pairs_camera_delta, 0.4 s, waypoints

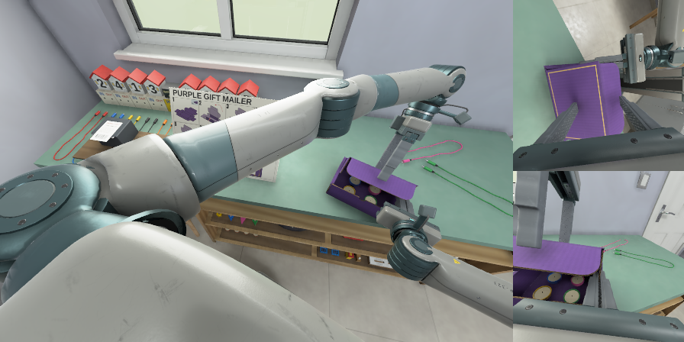R 461 84 616, 50 -39 77, 83 45 -32, 2. L 386 -2 597, -27 85 44, -46 29 -84, 100. Base. Head 31 54. Camera 1451, 0 -58 -82

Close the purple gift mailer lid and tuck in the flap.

R: position x=+1 y=+0 z=+0 rotation rx=+0.1 ry=-0.2 rz=+0.2 grip=-2 | L: position x=+1 y=+3 z=+1 rotation rx=-0.3 ry=-0.3 rz=+0.2 | base forward=+0 left=+0 turn_left=+0.0 | head pan=-0.4 tilt=+0.0
